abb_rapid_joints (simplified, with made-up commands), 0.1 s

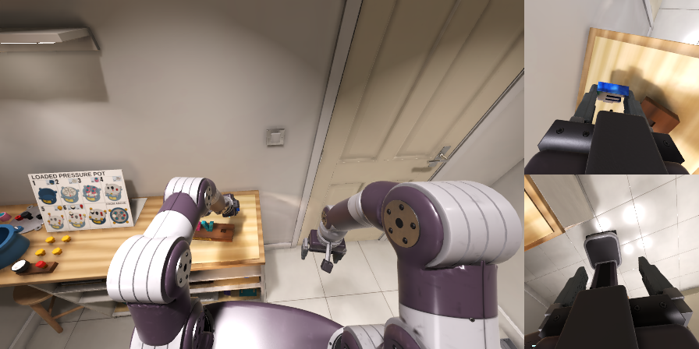R joints -9 -3 35 121 0 28 9, 318 -146 1057, 0 0 -100, 0 -100 0, 94. L joints 5 22 64 67 -39 -8 -40, 563 214 947, 57 -4 -82, -80 -27 -54, 49. Torso joints 806. Base. Camera 24 11 1687, 72 9 -69, 12 -99 0
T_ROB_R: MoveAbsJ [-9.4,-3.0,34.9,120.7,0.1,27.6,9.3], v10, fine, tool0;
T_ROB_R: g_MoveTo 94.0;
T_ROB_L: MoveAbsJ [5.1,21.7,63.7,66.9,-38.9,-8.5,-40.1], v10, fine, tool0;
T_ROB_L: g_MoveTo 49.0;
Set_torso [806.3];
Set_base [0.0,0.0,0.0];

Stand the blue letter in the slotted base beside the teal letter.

T_ROB_R: MoveAbsJ [-9.4,-3.2,34.8,120.7,0.0,27.7,9.4], v10, fine, tool0;
T_ROB_L: MoveAbsJ [7.7,16.8,67.0,72.5,-33.7,-16.1,-31.1], v300, fine, tool0;
T_ROB_L: g_MoveTo 39.0;
Set_torso [805.2];
Set_base [0.0,0.1,0.0];
